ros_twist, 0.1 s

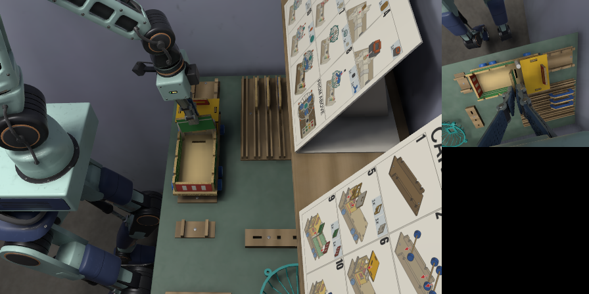R 362 126 172, 14 4 -99, -3 100 4, 5. Base. Camera 515 -562 1024, -8 57 -82, 100 3 -7

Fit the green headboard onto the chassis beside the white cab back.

twist: {linear: {x: -0.009, y: 0.008, z: -0.018}, angular: {x: 0.00, y: 0.00, z: 0.00}}
gripper: {position: 0.005}
cmd_vel: {linear: {x: 0.000, y: 0.000}, angular: {z: 0.00}}
